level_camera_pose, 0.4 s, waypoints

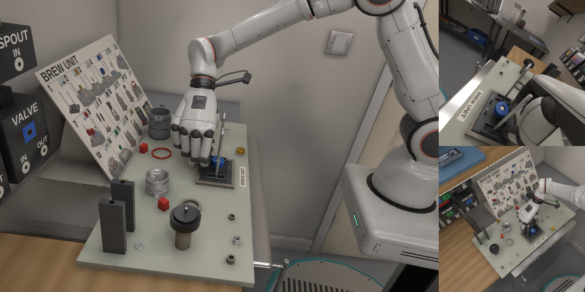R 19 453 669, 10 99 -5, -14 -4 -99, 0, tips 25 56 155, 27 74 157, 9 61 98, -14 57 87, -30 57 79. Base. Camera 1342, 6 51 86, 99 -12 0
R505613417510599495486496401000t500500500i500500500m500500500r500500500l500500500 B500500500

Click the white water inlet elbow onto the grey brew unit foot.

R505616417510599495486496401000t502517490i503485489m500502499r499501499
